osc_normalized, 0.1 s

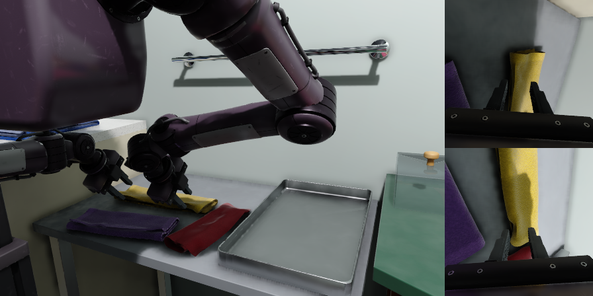R 413 27 770, 66 0 -76, 76 0 66, 30. L 406 226 770, 65 0 -76, 76 0 65, 37. Base. Camera -257 -432 1104, 86 44 -25, 44 -90 -4

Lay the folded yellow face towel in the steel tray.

[0.003, 0.010, 0.046, 0.001, 0.074, 0.001, 0.09, 0.007, -0.003, 0.041, 0.002, 0.075, 0.000, 0.08, 0.000, 0.000, 0.000]
